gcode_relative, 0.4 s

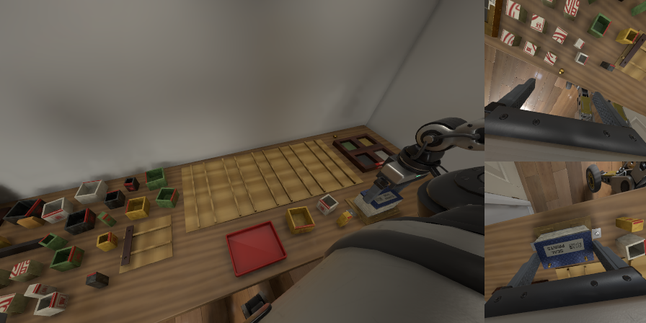R 146 -538 67, 0 0 -100, 21 98 0, 99. L 300 312 153, 0 0 -100, 0 -100 0, 110. Base. Head -31 45. Camera 110 -42 486, 60 -36 -71, -52 -86 0

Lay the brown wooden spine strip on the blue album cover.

T1 G91 G1 X1.1 Y2.7 Z5.1 A0.0 B0.0 C0.0 S110.0
